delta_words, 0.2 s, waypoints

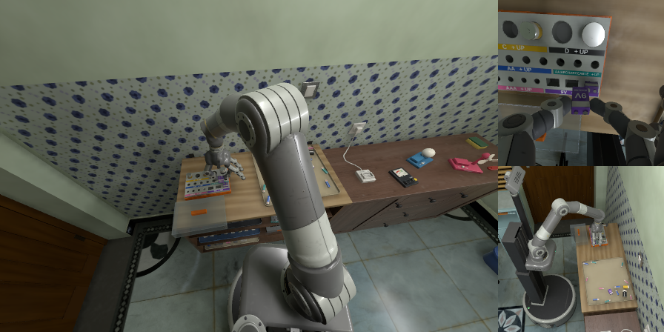R -142 681 479, -3 99 -11, 98 5 18, 23, tips 0 -25 176, 30 111 167, 0 22 178, -30 111 167. Base. Camera 1652, 0 78 63, 100 0 0

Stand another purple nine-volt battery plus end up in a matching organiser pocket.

R left 18 down 13 near 9 tipnear 1 close 15t500502499i500501500m500496499r500500500 B500500500
